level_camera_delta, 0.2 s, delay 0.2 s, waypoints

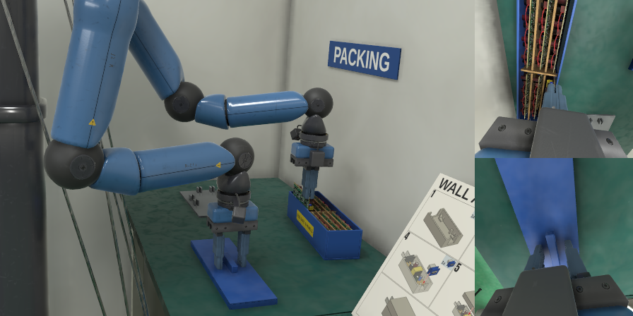R 10 485 1084, 0 100 0, 95 0 31, 40. L 197 405 1331, -1 100 -1, -98 -1 -19, 1. Base. Camera 511, 1 24 97, 100 -5 0

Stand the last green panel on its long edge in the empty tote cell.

R500500500499501499500 L503524501499500502499 B500500500
